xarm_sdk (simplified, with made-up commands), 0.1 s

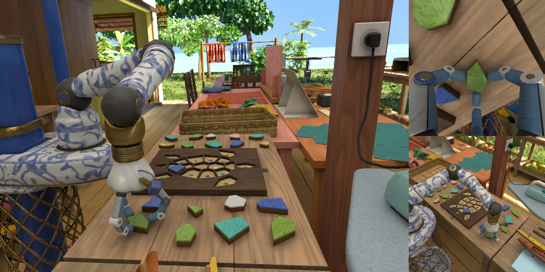R 377 -389 7, 0 0 -100, -96 -29 0, 43, tips 0 -29 132, 26 14 132, -26 14 132. Base. Camera 579 -893 348, -10 95 -28, 99 9 -4
arm.set_servo_cartesian([376.5, -389.0, 6.6, -179.9, 0.1, -72.9])
arm.set_gripper_position(258)
arm.move_thumb(0.0, -29.5, 132.4)
arm.move_index(25.9, 14.5, 132.5)
arm.move_middle(-25.9, 14.4, 132.1)
base.move(0.0, 0.0, 0.0)

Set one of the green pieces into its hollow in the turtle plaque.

arm.set_servo_cartesian([376.6, -388.9, 6.8, -179.9, 0.1, -72.9])
arm.set_gripper_position(200)
arm.move_thumb(0.0, -23.5, 132.4)
arm.move_index(21.9, 12.5, 132.4)
arm.move_middle(-21.8, 12.4, 132.1)
base.move(0.0, -0.1, 0.0)
